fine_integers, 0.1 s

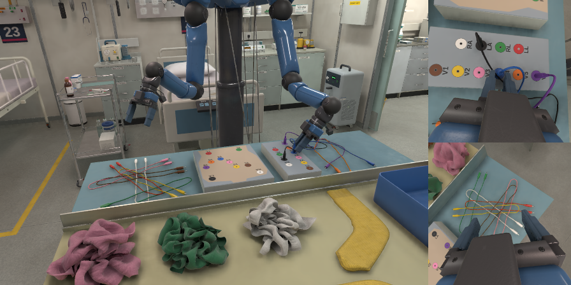R 431 -532 223, 45 -40 -80, -67 -74 0, 94. L 542 128 67, -6 -57 -82, -99 11 0, 20. Base. Camera 1573 -434 630, -89 17 -42, 20 98 -3
43058,-53152,22333,25968,-9930,8669,9400,54219,12818,6749,17591,-19615,5547,2045,0,0,0

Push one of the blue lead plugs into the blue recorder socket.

43042,-53129,22300,25969,-9929,8668,9400,54363,13938,7119,17577,-19630,5527,2549,2,8,1
